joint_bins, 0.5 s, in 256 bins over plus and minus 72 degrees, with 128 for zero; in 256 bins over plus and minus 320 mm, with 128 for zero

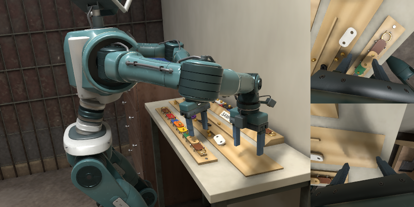R joints 84 63 -100 105 -97 76 24, 434 -313 864, 0 -1 -100, 33 -94 1, 80. L joints 84 -6 -102 93 -102 79 32, 342 -118 864, 9 -2 -100, -93 -36 -8, 60. Torso joints 392. Base. Camera -9 -1038 1283, 20 94 -29, 97 -23 -9

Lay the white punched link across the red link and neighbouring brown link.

128 128 128 128 128 128 128 185 124 123 128 118 103 131 211 186 128 128 128 128
